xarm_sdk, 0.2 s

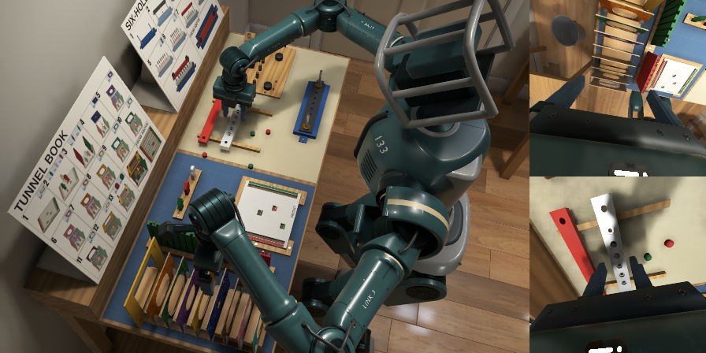R 515 -177 854, 0 2 -100, -100 2 0, 41. L 384 372 1084, -1 0 -100, 0 -100 0, 110. Base. Camera 223 770 2067, 11 -53 -84, -97 -26 4
right.set_servo_cartesian([515.0, -177.1, 853.6, 179.9, 1.0, -90.9])
right.set_gripper_position(320)
left.set_servo_cartesian([384.4, 372.1, 1083.6, -180.0, 0.7, -0.1])
left.set_gripper_position(850)
base.move(0.0, 0.0, 0.0)

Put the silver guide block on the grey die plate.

right.set_servo_cartesian([514.8, -176.4, 832.5, 179.9, 1.0, -90.9])
left.set_servo_cartesian([384.6, 372.0, 1083.4, -180.0, 0.7, -0.1])
base.move(-0.1, -0.1, 0.0)
